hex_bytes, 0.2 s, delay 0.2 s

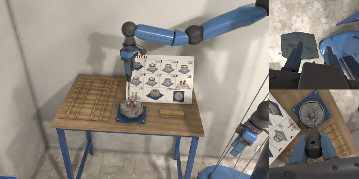R -21 617 1106, 0 100 0, -47 0 -88, 31. L 437 776 707, -34 94 -1, 42 16 89, 50. Base. Camera 920, 1 56 83, 100 -1 0

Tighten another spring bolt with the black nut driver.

7EB7F18238008012D8C4F80080080080080080078C800800800
